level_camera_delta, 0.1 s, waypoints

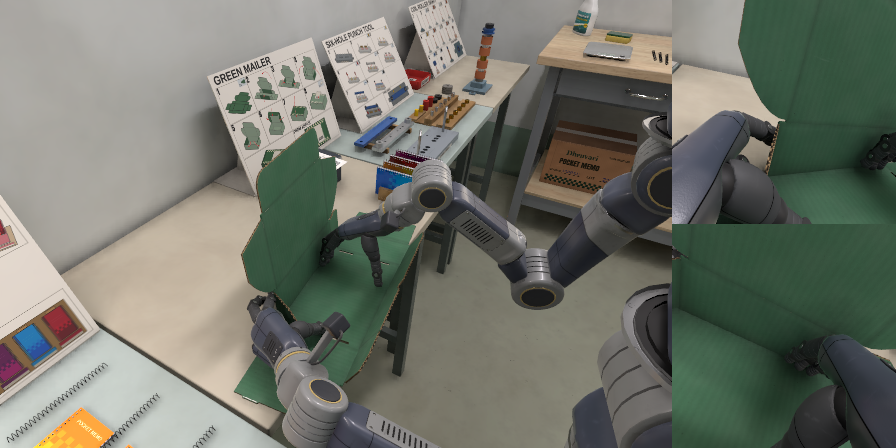R 30 577 644, -12 98 -15, -87 -3 48, 96, tips 15 -12 123, 21 106 124, 4 107 125, -13 107 122, -28 104 102. L -69 576 531, 23 50 83, 88 26 -40, 96, tips 17 17 120, 23 -101 126, 6 -106 125, -10 -40 66, -21 -39 60. Base. Camera 1402, 0 59 81, 100 0 0

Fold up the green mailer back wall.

R499501500t500500500i500501500m500500500r500501499l500500500 L501503500500500501500t493499500i501494497m500501500r500500500l500500500 B500500500
